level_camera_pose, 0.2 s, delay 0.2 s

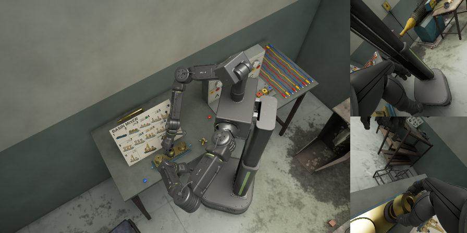R -159 1585 724, 1 100 1, -51 1 -86, 45, tips 13 12 105, 20 69 105, 5 69 105, -8 34 48, -18 34 44. L -65 1551 546, 0 100 0, -96 0 -27, 62, tips 13 -2 105, 20 -77 106, 5 -77 106, -8 -34 55, -18 -33 50. Base. Camera 1692, -7 85 52, 100 8 0
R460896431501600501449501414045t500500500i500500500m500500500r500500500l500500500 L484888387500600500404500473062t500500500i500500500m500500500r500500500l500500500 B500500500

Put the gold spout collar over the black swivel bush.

R460901431500600501451500413030t501523495i499489498m500487497 Li500499500r500500499
